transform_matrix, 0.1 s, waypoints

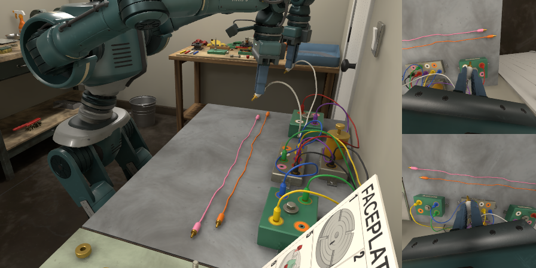R 522 -48 245, -6 -2 -100, -35 94 0, 10. L 562 255 243, -6 2 -100, 33 95 0, 12. Base. Camera 657 -809 484, -33 84 -44, 93 36 0
right matrix: -0.936 -0.346 -0.060 0.522 -0.345 0.938 -0.018 -0.048 0.062 0.004 -0.998 0.245; gripper: 0.010
left matrix: -0.943 0.327 -0.059 0.562 0.326 0.945 0.023 0.255 0.064 0.002 -0.998 0.243; gripper: 0.012
base: 0.000 0.000 0.000

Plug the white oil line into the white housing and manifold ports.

right matrix: -0.922 -0.219 0.318 0.564 -0.207 0.976 0.073 0.010 -0.327 0.001 -0.945 0.195; gripper: 0.000
left matrix: -0.926 0.200 0.322 0.601 0.191 0.980 -0.059 0.238 -0.327 0.007 -0.945 0.213; gripper: 0.000
